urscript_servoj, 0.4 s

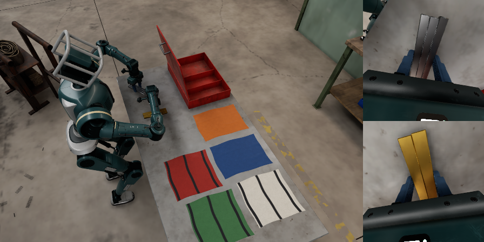R joints 69 14 -83 99 70 -95 86, 392 9 12, 0 0 -100, 6 100 0, 44. L joints 67 65 -76 130 79 -90 9, 336 240 51, -1 -1 -100, 82 57 -1, 41. Torso joints 337. Base. Camera 213 -1114 1319, 19 59 -78, 94 -34 -3
servoj([1.1971, 0.2446, -1.4466, 1.7243, 1.2177, -1.6557, 1.4999]) # right
rq_move(154) # right
servoj([1.1720, 1.1411, -1.3291, 2.2775, 1.3760, -1.5773, 0.1551]) # left
rq_move(159) # left
set_torso([0.337])
set_base([0.000, 0.000, 0.0000])

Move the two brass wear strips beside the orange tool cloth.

servoj([1.2047, 0.2451, -1.4380, 1.7316, 1.2269, -1.6663, 1.5039]) # right
rq_move(246) # right
servoj([1.1755, 1.1421, -1.3259, 2.2815, 1.3805, -1.5814, 0.1576]) # left
rq_move(251) # left
